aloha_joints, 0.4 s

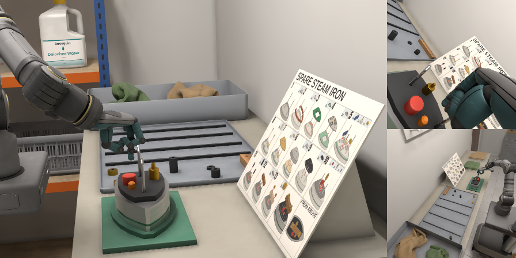R joints 76 30 13 86 51 69 -106, 387 -346 145, 26 9 -96, 90 34 28, 0, tips 18 37 67, 15 39 104, 5 37 63. Torso joints 464. Base. Camera 355 -1471 467, 13 96 -24, 99 -15 -4
[1.319, 0.520, 0.235, 1.500, 0.884, 1.198, -1.849, 0.00, 0.018, 0.037, 0.067, 0.015, 0.039, 0.104, 0.005, 0.037, 0.063, 0.464, 0.000, 0.000, 0.000]

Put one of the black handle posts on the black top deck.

[1.319, 0.521, 0.235, 1.500, 0.884, 1.198, -1.850, 0.29, 0.014, 0.011, 0.102, 0.012, 0.079, 0.106, 0.005, 0.037, 0.063, 0.464, 0.000, 0.000, 0.000]
